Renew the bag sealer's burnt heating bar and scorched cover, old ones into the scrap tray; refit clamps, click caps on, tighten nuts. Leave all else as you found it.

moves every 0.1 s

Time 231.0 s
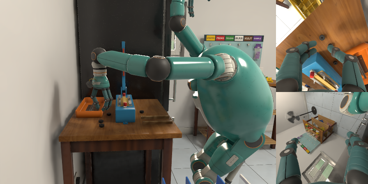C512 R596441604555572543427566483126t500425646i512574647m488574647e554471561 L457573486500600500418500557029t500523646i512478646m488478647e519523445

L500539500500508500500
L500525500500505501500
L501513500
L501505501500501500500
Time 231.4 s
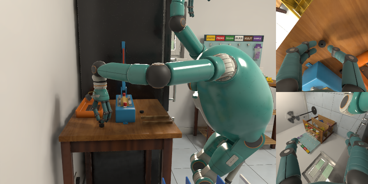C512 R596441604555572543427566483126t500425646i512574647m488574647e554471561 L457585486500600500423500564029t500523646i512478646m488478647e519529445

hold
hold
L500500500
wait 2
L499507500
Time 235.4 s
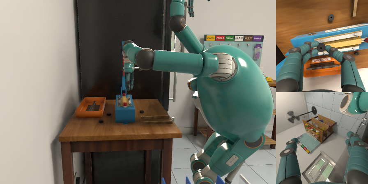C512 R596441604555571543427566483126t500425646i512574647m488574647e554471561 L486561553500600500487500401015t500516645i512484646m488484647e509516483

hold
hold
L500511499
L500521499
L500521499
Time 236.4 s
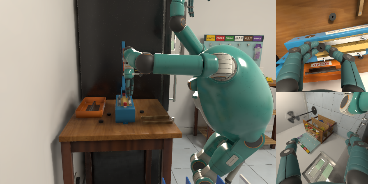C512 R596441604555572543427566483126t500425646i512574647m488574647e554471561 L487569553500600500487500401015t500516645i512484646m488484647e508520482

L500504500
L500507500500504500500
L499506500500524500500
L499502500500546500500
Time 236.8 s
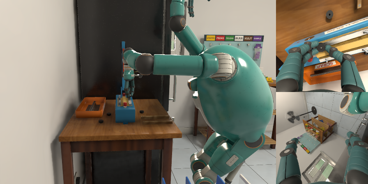C512 R596441604555572543427566483126t500425646i512574647m488574647e554471561 L486571553500600500463500407015t500516645i512484646m488484646e508521482

L499501501500557499500
L499501501500559499500
L499501501500560500500
L500501501500560500500
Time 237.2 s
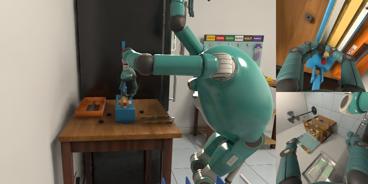C512 R596441604555571543427566483126t500425646i512574647m488574647e554471561 L486571553500600500405500468015t500516645i512484646m488485646e508522482

L500501501500560500500
L500501501500560500500
L500501501500560500500
L500501501500560500500
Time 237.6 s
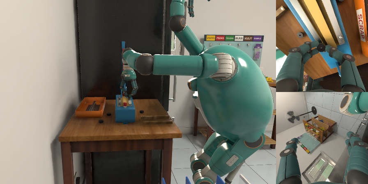C512 R596441604555571543427566483126t500425646i512574647m488574647e554471561 L486571553500600500415500553015t500516645i512484646m488485646e508522483

L501501501500560500500
L501501501500559500500
L501501501500560500500
L501501501500560500500
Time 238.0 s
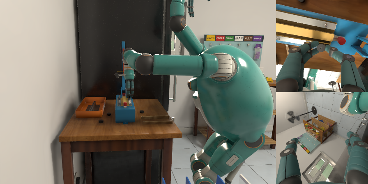C512 R596441604555571543427566483126t500425646i512574647m488574647e554471561 L487571554500600500487500599015t500516645i512484646m488485646e508522483

L501501501500560500500
L501501500500560499500
L501501500500560499500
L501501500501560500500
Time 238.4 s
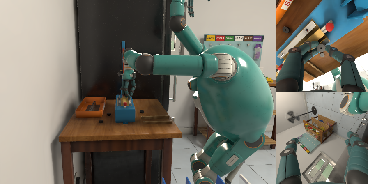C512 R596441604555571543427566483126t500425646i512574647m488574647e554471561 L487571554500600499569500573015t500516645i512484646m488485646e508522483

L501501499501560500500
L501501499500560500500
L500501499500559499500
L500501499500560499500
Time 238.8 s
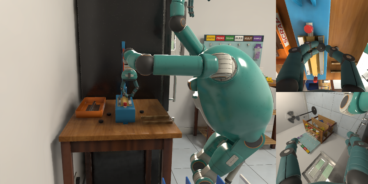C512 R596441604555571543427566483126t500425646i512574647m488574647e554471561 L487571553500600500600500493015t500516645i512484646m488485646e508522482

L500501499500560500500
L500501499500559500500t500490496i500508498m500508497
L499501499500559499500t500496499i500503499m500503499
L499501500500556499500t500501500i500499500m500499500
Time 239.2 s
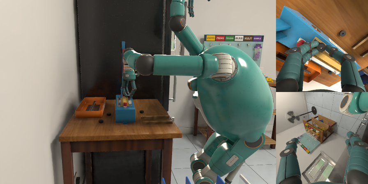C512 R596441604555572543427566483126t500425646i512574647m488574647e554471561 L487571553500600500559500419016t500517645i512483646m488484646e508522482

L500501500500536500500t500502500i500498500m500498500
Lt500503500i500497500m500497500
Lt500503500i500496500m500496500
hold
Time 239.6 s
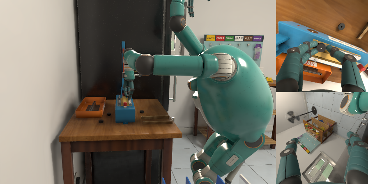C512 R596441604555571543427566483126t500425646i512574647m488574647e554471561 L487571553500600500541500409023t500520645i512480646m488482646e508522482

L500500500500497500500i500499500m500496501
L500499501500478500500
L500498501500455500500m500497501
L500499501500442500500m500498500
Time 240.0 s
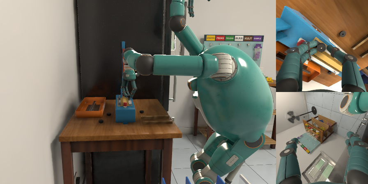C512 R596441604555571543427566483126t500425646i512574647m488574647e554471561 L487571553500600500576500435025t500521645i512479646m488479647e508522482

L500499501500439500500t500501500
L500500501500439500500i500499501
L500500501500439500500i500499500
L500500500500439500500t500501500
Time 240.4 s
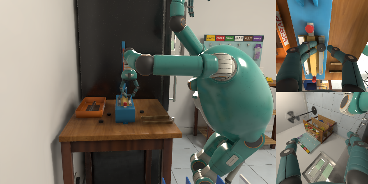C512 R596441604555571543427566483126t500425646i512574647m488574647e554471561 L487571553500600500598500519027t500522645i512479646m488478647e508522482

L499500500500440500500
L499500500499439500500
L500500501499439500500
L500500501500440501500
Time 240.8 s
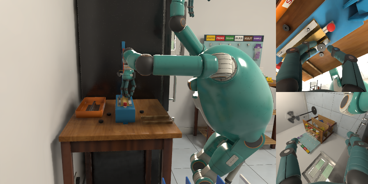C512 R596441604555572543427566483126t500425646i512574647m488574647e554471561 L487571554500600500546500589028t500523646i512478646m488478647e508522483

L499500501500439501500e500496499
L499500500500439500500
L499500500500439500500
L499499500500440501500
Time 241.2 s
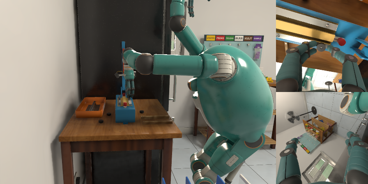C512 R596441604555572543427566483126t500425646i512574647m488574647e555471561 L486571554500600500470500595028t500523646i512478646m488478647e508521483

L499500499500439500500
L500500499500439500500
L500500499500439500500
L500500500499440500500
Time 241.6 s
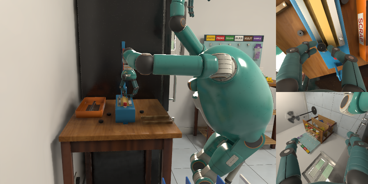C512 R596441604555572543427566483126t500425646i512574647m488574647e554471561 L486571553500600500403500525028t500523646i512478646m488478647e508521482

L500500500500440500500
L500500500500439500500
L500500499500439500500
L500500499499439500500
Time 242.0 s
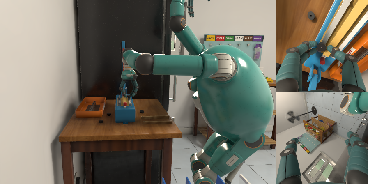C512 R596441604555571543427566483126t500425646i512574647m488574647e554471561 L486571553500600500420500440028t500523646i512478646m488478647e508521482

L500500499499439500500t500497500i500502500m500503500
L501500500500439501500t500495500i500504500m500505500
L501500500500443501500t500495500
L500500499500462500500t500495500i500504500m500505500
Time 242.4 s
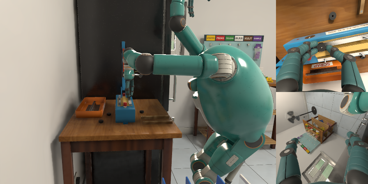C512 R596441604555571543427566483126t500425646i512574647m488574647e554471561 L486571553500600500491500400020t500519646i512482646m488482647e508521482

L500500500500485500500t500501500i500504501m500504500
L500500500500497500500t500498499i500501500m500501499
Lt500492497i500504499m500505498
L500500500500503500500t500485495i500507497m500508497
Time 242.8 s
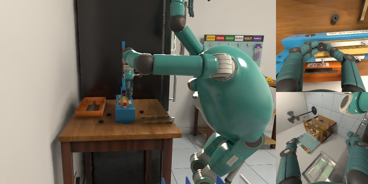C512 R596441604555571543427566483126t500425646i512574647m488574647e554471561 L486571553500600500497500400017t500518645i512484646m488484646e508521482

L500500500500523500500t500484494i500509496m500510496
L500500501500546500500t500485494i500510496m500511496
L500500501500558499500
L500500501500561499500
